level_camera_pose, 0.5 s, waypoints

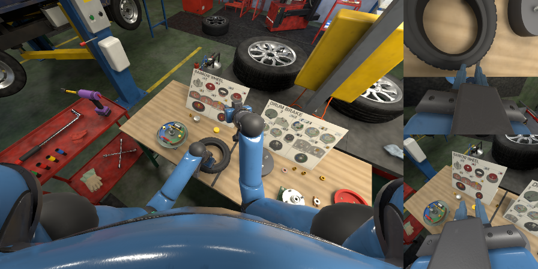R 125 482 442, -11 56 82, 99 -4 16, 23. L 45 780 287, 28 96 5, 80 -21 -56, 23. Base. Camera 892, 0 85 53, 100 0 0
R531620360489556582599496516023 L511695322528596505580479444023 B500500500

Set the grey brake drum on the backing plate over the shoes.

R562633359494568573594480526023 L545694329539592507549486414023
